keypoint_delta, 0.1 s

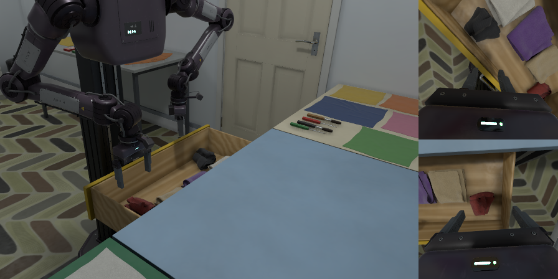R -230 602 937, 2 100 -2, -57 0 -82, 110. L -111 618 1325, 3 100 -3, 13 -3 -99, 46. Base. Camera 1425, 1 45 90, 100 -2 0

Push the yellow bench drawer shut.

R507491476503500498504500497 L482499495508501508493501495 B500500500
